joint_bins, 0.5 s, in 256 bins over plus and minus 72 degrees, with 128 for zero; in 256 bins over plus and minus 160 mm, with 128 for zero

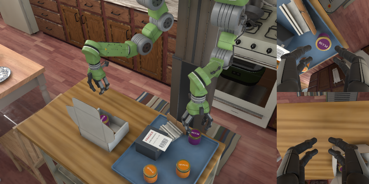R joints 16 -27 71 70 118 150 12, 426 -295 124, 0 0 -100, 0 100 0, 30, tips 18 -23 146, 18 23 146, -18 23 147, -18 -23 147. L joints 4 -54 72 93 126 130 84, 359 249 114, 12 13 -98, -74 67 0, 62, tips 19 39 146, 18 -39 146, -18 -38 146, -18 39 146. Torso joints 827. Base. Camera 1089 518 1004, -58 -47 -67, -60 80 -4

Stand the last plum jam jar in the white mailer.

128 128 128 128 128 128 128 61 128 128 128 128 128 128 128 128 128 128 128 128 128 133 115 129 135 117 136 127 128 128 128 128 128 128 128 128 128 128 128 128 128 128 128 128
